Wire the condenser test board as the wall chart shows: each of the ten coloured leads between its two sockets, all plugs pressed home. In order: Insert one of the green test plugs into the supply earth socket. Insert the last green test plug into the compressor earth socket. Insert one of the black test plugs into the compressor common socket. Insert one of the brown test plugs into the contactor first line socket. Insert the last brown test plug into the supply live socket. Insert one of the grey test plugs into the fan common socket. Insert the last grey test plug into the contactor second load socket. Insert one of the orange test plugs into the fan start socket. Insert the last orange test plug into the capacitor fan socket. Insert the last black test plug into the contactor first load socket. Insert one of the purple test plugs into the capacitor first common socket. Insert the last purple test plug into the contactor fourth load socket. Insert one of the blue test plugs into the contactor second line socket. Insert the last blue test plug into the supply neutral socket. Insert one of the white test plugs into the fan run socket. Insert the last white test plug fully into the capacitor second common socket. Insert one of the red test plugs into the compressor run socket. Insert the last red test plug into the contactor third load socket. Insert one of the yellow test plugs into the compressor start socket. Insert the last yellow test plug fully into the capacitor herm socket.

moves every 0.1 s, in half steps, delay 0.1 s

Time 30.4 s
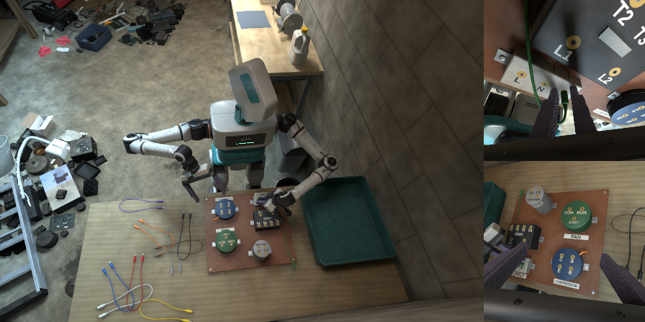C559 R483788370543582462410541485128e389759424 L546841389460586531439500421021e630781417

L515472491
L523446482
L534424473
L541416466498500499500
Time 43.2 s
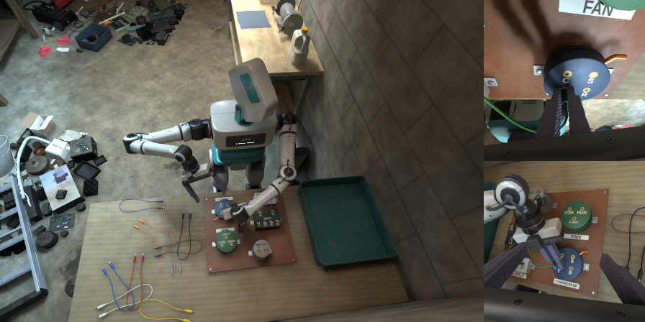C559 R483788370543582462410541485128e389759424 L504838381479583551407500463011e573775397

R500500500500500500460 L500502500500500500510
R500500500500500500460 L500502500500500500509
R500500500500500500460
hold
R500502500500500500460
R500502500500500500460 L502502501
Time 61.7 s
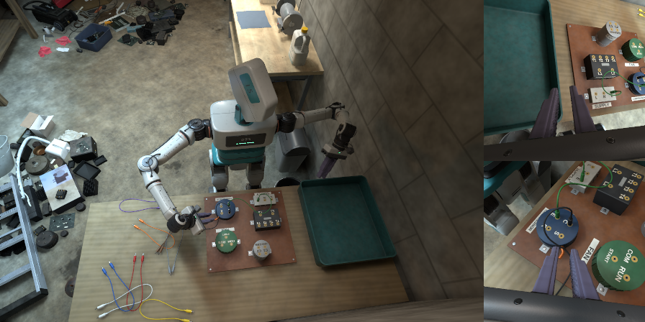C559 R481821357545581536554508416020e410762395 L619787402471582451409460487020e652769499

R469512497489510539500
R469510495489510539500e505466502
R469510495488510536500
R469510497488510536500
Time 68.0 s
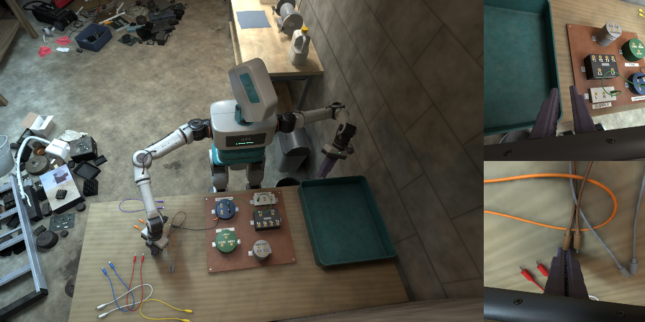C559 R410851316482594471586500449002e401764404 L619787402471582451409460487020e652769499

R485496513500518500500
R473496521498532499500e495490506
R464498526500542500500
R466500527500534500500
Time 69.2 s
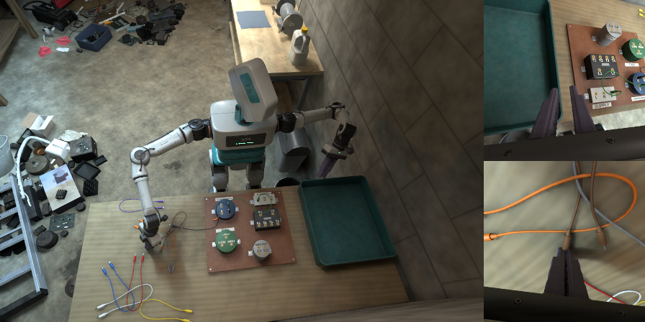C559 R401851324474594477567500426002e398762407 L619787402471582451409460487020e652768499

hold
hold
R500500500500500500518
hold
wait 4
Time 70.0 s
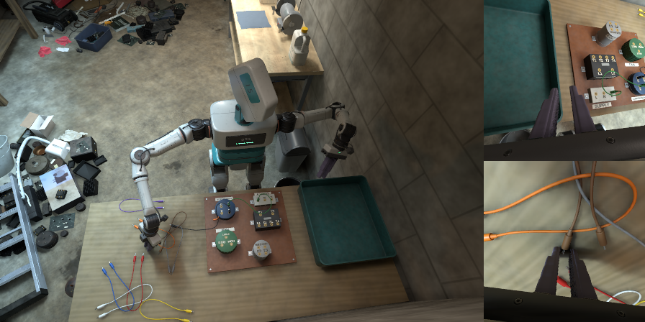C559 R401851324474594477567500426020e398762407 L619787402471582451409460487020e652768499

R500492500
R504470502497498501500
R509452504494494504500
R518450508487484510500
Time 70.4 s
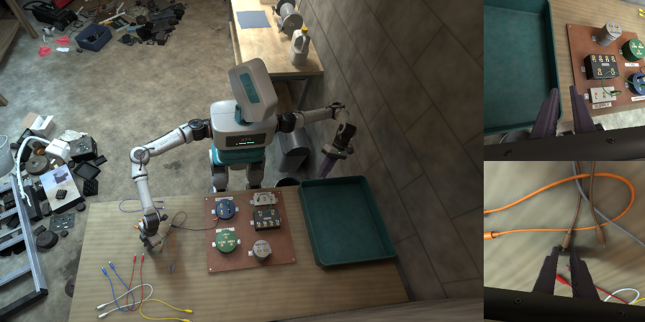C559 R401848324474594476568500426020e397762409 L619787402471582451409460487020e652768499

R526460511481476513500
R534470513478474514500
R539478515477474516500
R543488517477474516500
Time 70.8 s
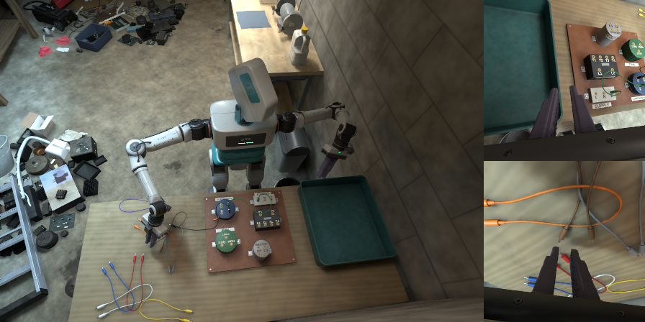C559 R407838326471587460578497438020e392761418 L619787402471582451409460487020e652768499

R544498515478474514500
R543508517478474514500
R539516515479476513500
R534520513483480510500
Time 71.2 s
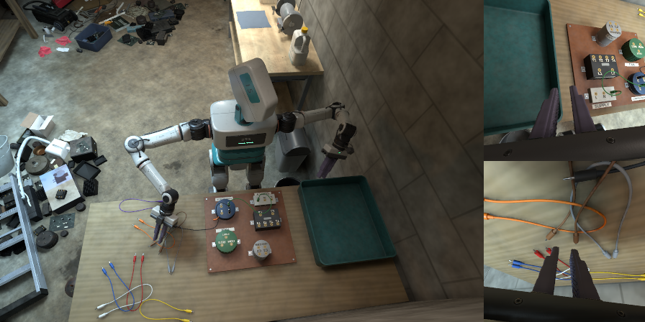C559 R417837330472574439590498456020e388765424 L619787402471582451409460487020e652768499

R526518510488486508500
R513512506
R504504500500498500500
hold
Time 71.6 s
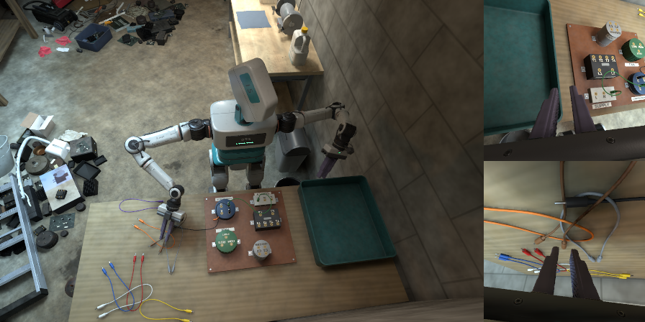C559 R422841332474566430594500465020e387767425 L619787402471582451409460487020e652768499

hold
R493504486500498500500
R487510470500496500500
R485522460500494500500e506508487 Le498500499
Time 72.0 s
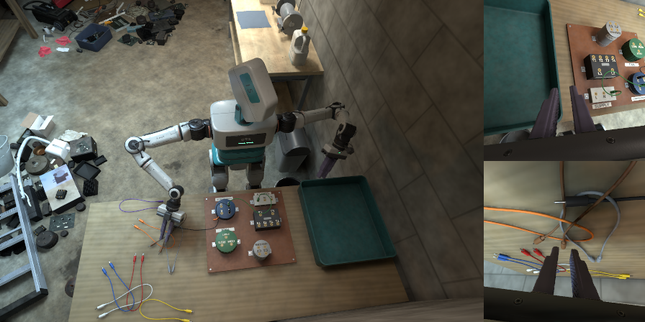C559 R422841331475567430594500466020e388767425 L619787402471582451409460487020e652768499

R484528458500492500500e507510484
R487530470e507510485 Le499502497
R493526482500496500500
R497520492
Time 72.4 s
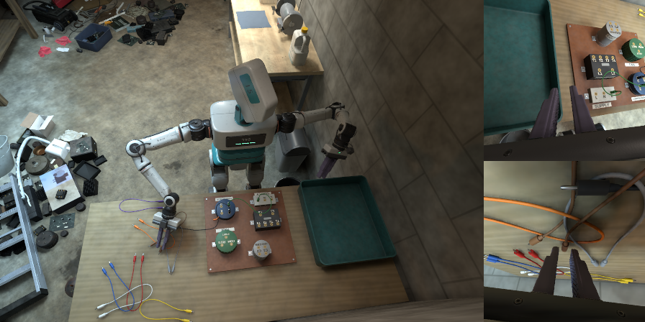C559 R418847323478567429596500470020e389768422 L619787402471582451409460487020e652769499

R498514499
R500506500
hold
hold
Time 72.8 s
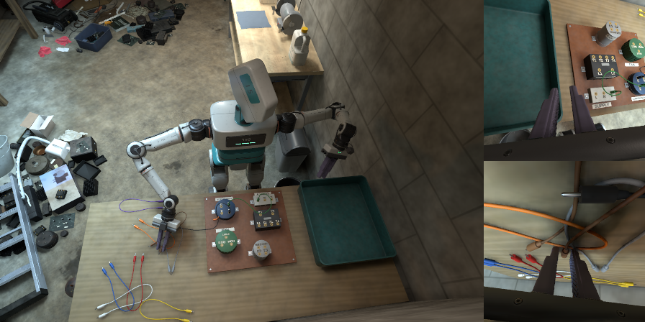C559 R418850322479567429596500471020e390769421 L619787402471582451409460487020e652769499

R500502500500500500480
hold
hold
hold
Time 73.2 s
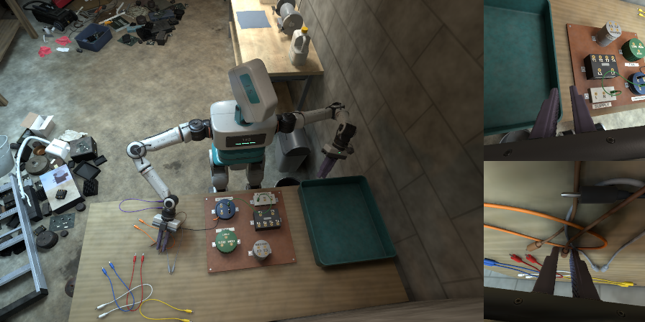C559 R418850322479567428596499472020e390769421 L619787402471582451409460487020e652769499

hold
hold
R500498500
R500474500
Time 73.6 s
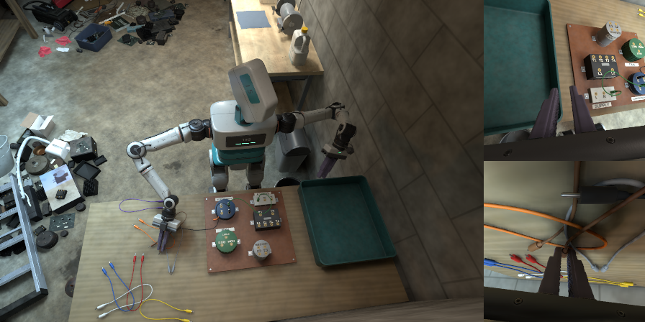C559 R418850322479567428596500471011e390769421 L619787402471582451409460487020e652769499

R498444499
R500418500497500501500
R501400498497500503500
R498394499497500503500
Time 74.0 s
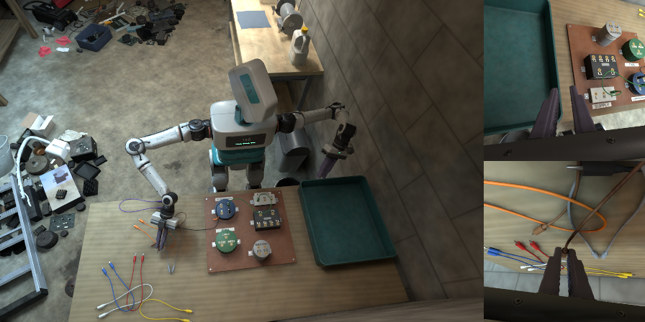C559 R418839322479566428596500472011e388768425 L619787402471582451409460487020e652769499

R500394500496500500500e495484522
R501394498495500502500
R499394497495502502500
R500396500495500502500
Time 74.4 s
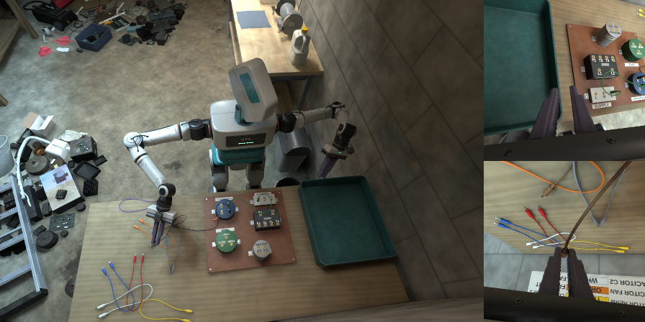C559 R418815322478564426596500472011e386765430 L619787402471582451409460487020e652768500

R499394502495500502500
R499394502
R498396504496500500500
R497396507495500502500
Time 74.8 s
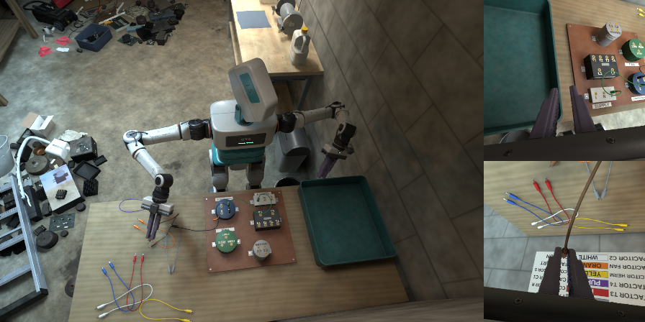C559 R418791322478561424596500472011e386762431 L619787402471582451409460487020e652768500

R496394509495500502500
R496396514495502502500e506474492
R494398517e506472492
R494396519495500502500e508470492
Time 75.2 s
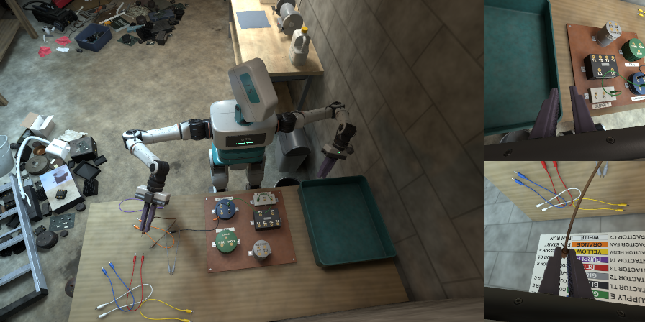C559 R417765325477557421596500471011e387757429 L619787402471582451409460487020e652768500

R493398521
R493396521495500502500
R493396521
R493398521495502502500
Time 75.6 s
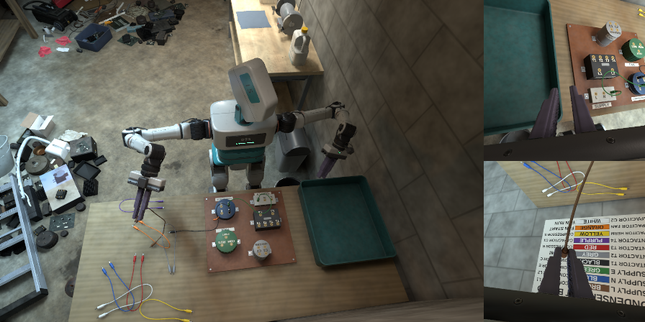C559 R416745329477555420596500472011e389751427 L619787402471582451409460487020e652768500

R495398522495502502500
R493396521495500502500e521450492
R493398521495500502500e522448495
R494414519e522456495
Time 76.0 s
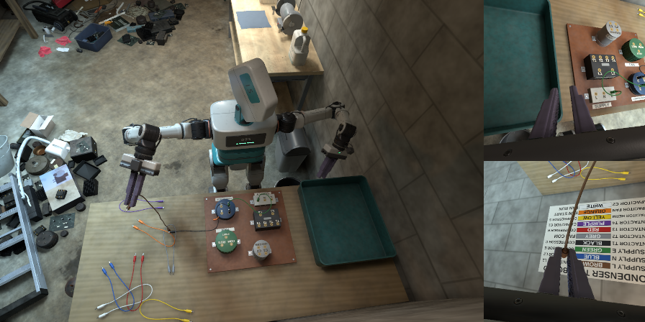C559 R414719335476552418596500472011e394738424 L619787402471582451409460487020e652768500

R496436514e519466497
R498466505497500501500
hold
hold
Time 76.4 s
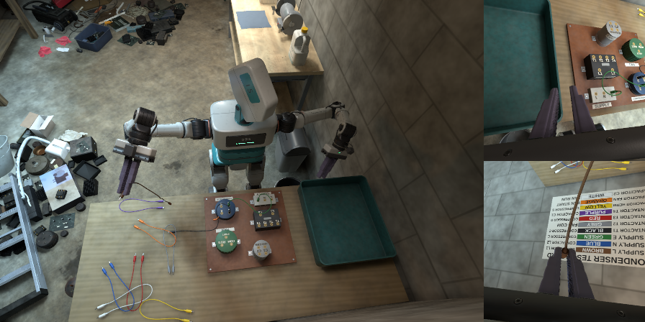C559 R413707337476551417596500472011e397734423 L619787402471582451409460487020e652768500

R500500500
hold
hold
hold
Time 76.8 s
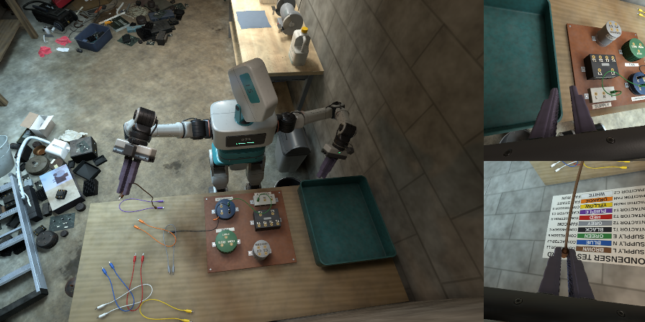C559 R413707337476550417596500472011e397734424 L619787402471582451409460487020e652768500

hold
hold
hold
hold
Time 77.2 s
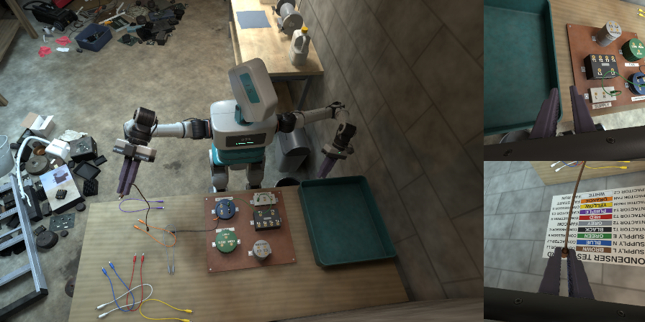C559 R413707337476550417596500472011e397734424 L619787402471582451409460487020e652768500

hold
hold
hold
hold
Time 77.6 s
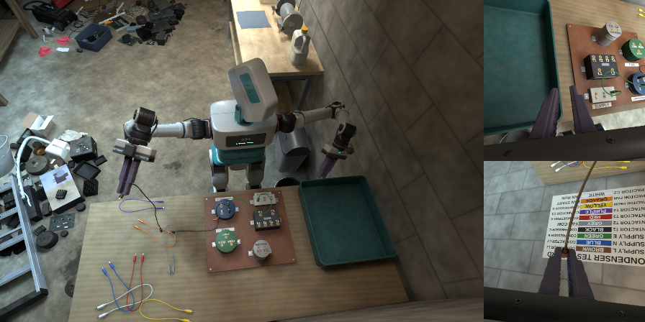C559 R413707337476550417596500472011e397734424 L619787402471582451409460487020e652768500

hold
hold
hold
hold
